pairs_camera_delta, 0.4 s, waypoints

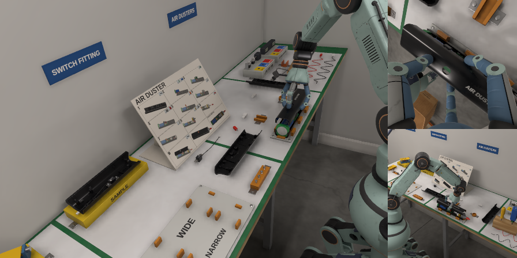R 406 -100 1165, -12 97 22, 54 -12 83, 65, tips 0 -48 146, 33 15 148, -34 15 148. Base. Camera 1498, -12 -83 -55

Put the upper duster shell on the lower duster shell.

position x=+1 y=+2 z=+1 rotation rx=+1.1 ry=-0.1 rz=-0.1 grip=-15 index index_x=-15 index_y=-2 index_z=-3 middle middle_x=+16 middle_y=-2 middle_z=-3 | base forward=+0 left=+0 turn_left=+0.0
